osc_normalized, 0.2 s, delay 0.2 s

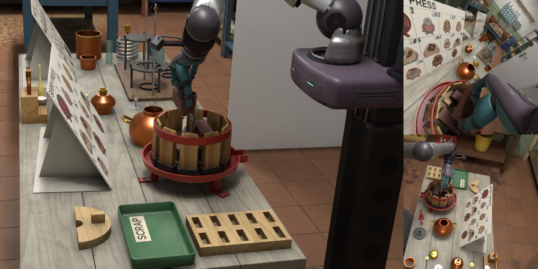R 464 12 233, -7 1 -100, 12 -99 -2, 56, tips 14 -1 124, 19 32 78, 2 107 126, -13 114 119, -29 107 101. Base. Camera 832 1543 799, -25 -89 -39, -97 24 6

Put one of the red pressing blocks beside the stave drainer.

[0.002, -0.001, -0.001, 0.000, 0.000, 0.000, 0.14, 0.000, 0.000, 0.000, 0.000, 0.000, 0.000, 0.000, 0.000, 0.000, 0.000, 0.000, 0.000, 0.000, 0.000, 0.000, 0.000, 0.000, 0.000]
